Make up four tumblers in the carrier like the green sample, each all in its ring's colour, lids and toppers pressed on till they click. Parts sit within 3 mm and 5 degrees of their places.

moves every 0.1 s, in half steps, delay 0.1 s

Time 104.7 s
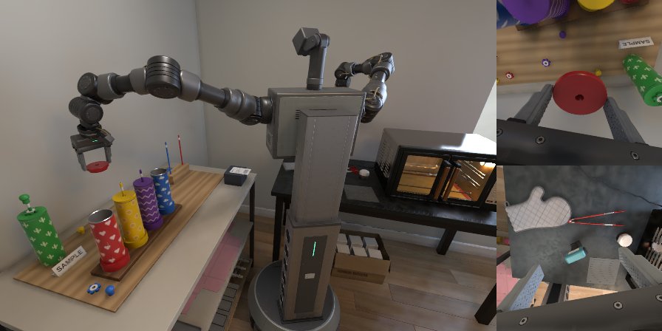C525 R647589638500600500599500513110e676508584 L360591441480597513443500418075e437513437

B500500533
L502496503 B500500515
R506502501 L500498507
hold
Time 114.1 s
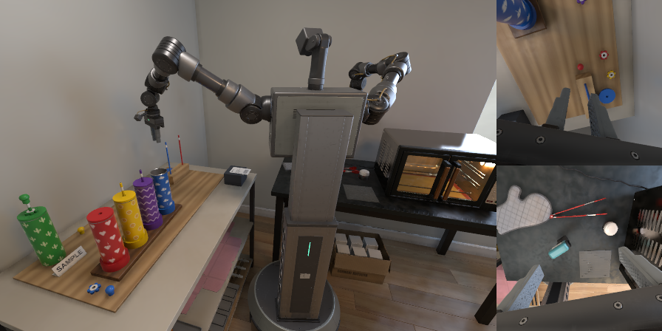C525 R670589624500600500600500497110e690508566 L384596535495600504429494570028e427497491

L522504612494530506500e496502598
L522504612494530506500
L522504612493530507500
L521504610493530507500
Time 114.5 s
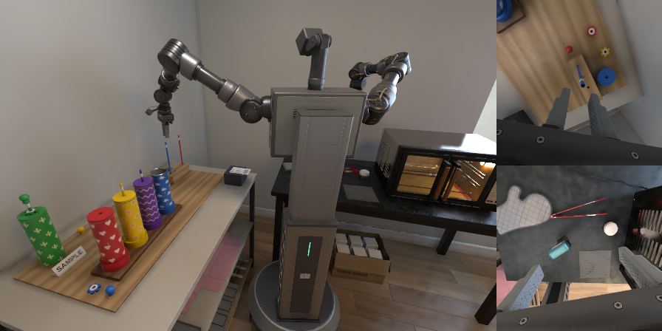C525 R670589624500600500600500497110e690508566 L388597558491600500445495584028e426498511

L520504609493530504500
L519504604493528504500
L516504585496522505500
L513504558498516504500
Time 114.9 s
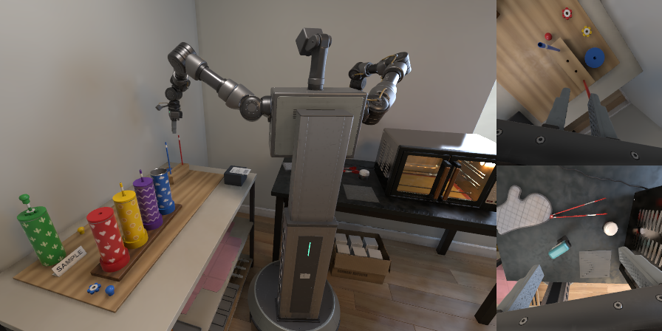C525 R670589624500600500600500497110e690508566 L392598580487599496464499593028e430499533

L507500529
L501498509500504500500
hold
hold
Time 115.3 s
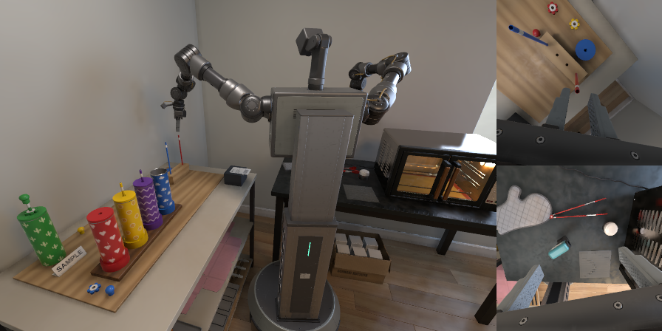C525 R670589624500600500600500497110e690508566 L394599588485599495471500596028e433500541

hold
L502520499
L502540499
L501556497
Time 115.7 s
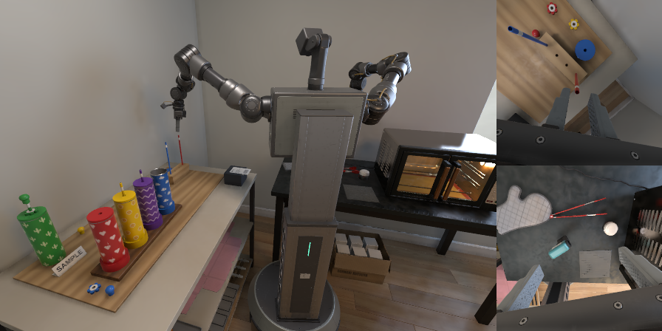C525 R670589624500600500600500497110e690508566 L394600588485599496471500596028e432501541

L499562498
L499558498
L499548498
L500530500
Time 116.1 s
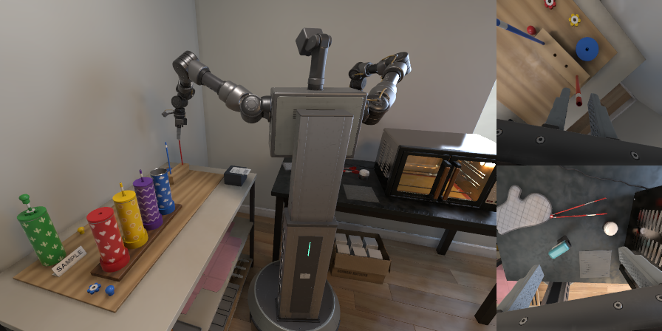C525 R670589624500600500600500497110e690508566 L394612588485599495471500596028e429508543

L502518499
hold
hold
hold
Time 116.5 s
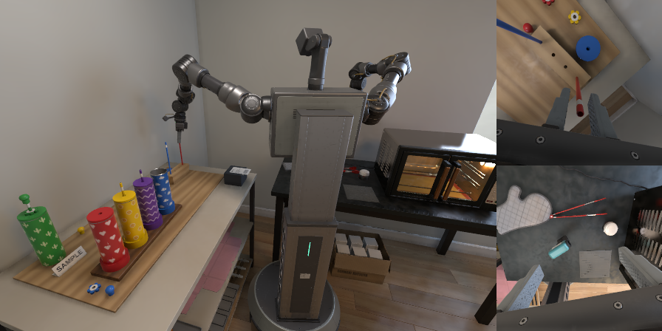C525 R670589624500600500600500497110e690508566 L394617588485599496471500596028e428511544

L499500498500498500480
hold
L500500500
hold
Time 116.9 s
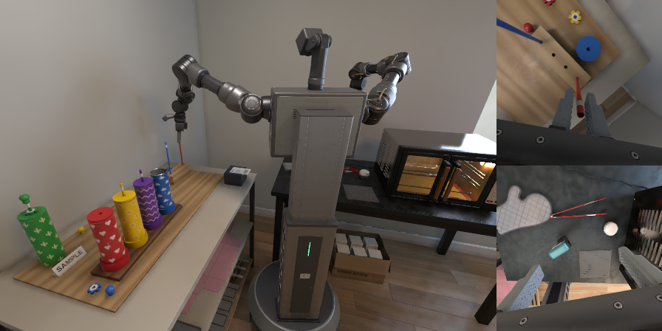C525 R670589624500600500600500497110e690508566 L394617587485599496470500596011e428511544

hold
hold
L500500500500500500497
hold
hold
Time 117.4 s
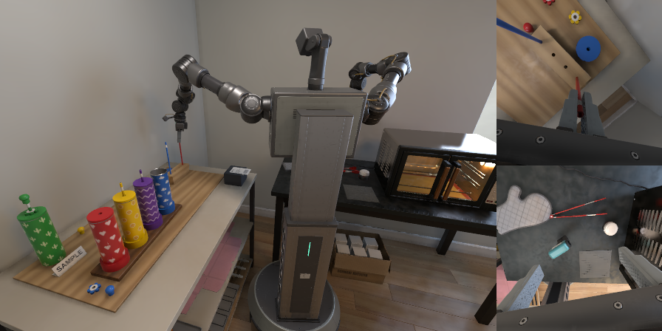C525 R670589624500600500600500497110e690508566 L394617588485599495470500596007e428511544

L500476500
L500450500e515464493
L501418497
L500398493
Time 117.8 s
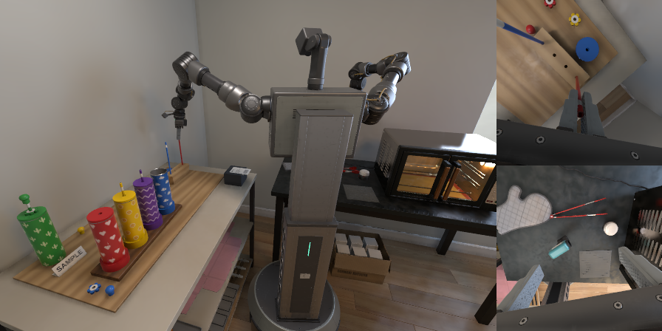C525 R670589624500600500600500497110e690508566 L393610588485599495470500596007e429508543

L496390479500498500500
L491394463498494501500
L485400450498492501500
L483402444500490500500
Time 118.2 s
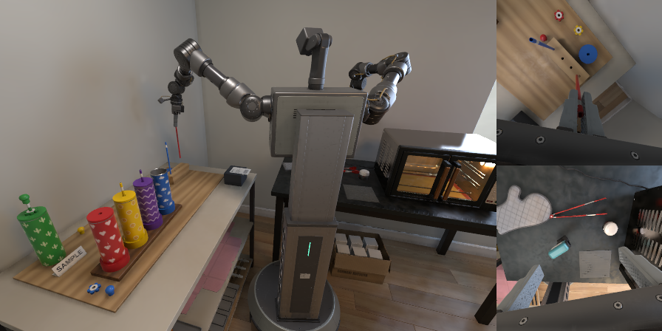C525 R670589624500600500600500497110e690508566 L392588583485599495468500595007e434495537

L482402443500490500500
L482400443500490500500
L484402441498490501500e517472460
L484404441498490501500e512478464
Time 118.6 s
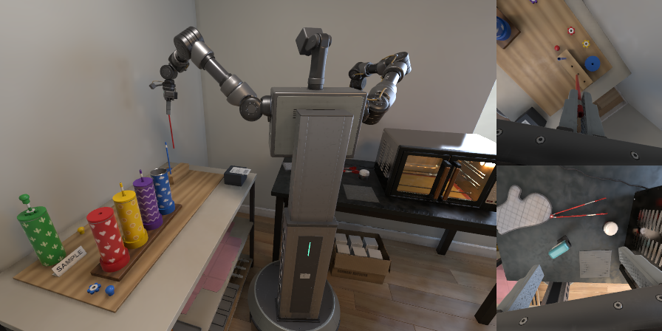C525 R670589624500600500600500497110e690508566 L389568571485599495461499592007e439485526

L483408440499490498500
L478416433499488498500
L474436419498486501500
L472456404498484501500
